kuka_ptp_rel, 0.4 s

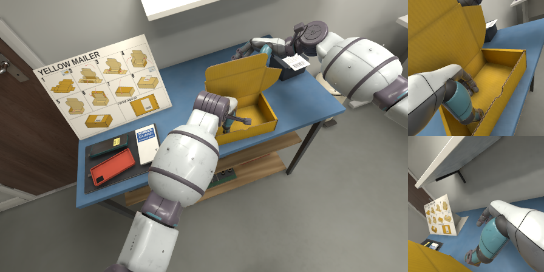R joints 68 18 -26 54 87 -54 6, 937 -72 932, -12 86 -50, 99 13 0, 52, tips 22 7 153, 21 105 155, 9 54 93. L joints 65 27 -55 85 43 -59 11, 799 36 803, 0 0 -100, -83 56 0, 47, tips 20 -23 153, 30 -91 154, 6 -90 154. Torso joints 498. Base. Camera 377 206 1426, 55 -8 -83, -33 -94 -12

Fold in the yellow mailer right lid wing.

R: PTP_REL {A1 -6.08, A2 5.74, A3 -0.30, A4 11.81, A5 0.30, A6 0.53, A7 5.33}
R: GRIP(48.9)
R: SET_thumb({thumb_x 0.0, thumb_y 1.0, thumb_z 0.0})
L: PTP_REL {A1 -0.05, A2 -0.03, A3 0.00, A4 -0.26, A5 0.16, A6 0.17, A7 -0.18}
L: GRIP(24.4)
L: SET_thumb({thumb_x -0.1, thumb_y -9.5, thumb_z -2.0})
L: SET_index({index_x -0.3, index_y 9.0, index_z -1.8})
L: SET_middle({middle_x 0.0, middle_y 3.2, middle_z -1.0})
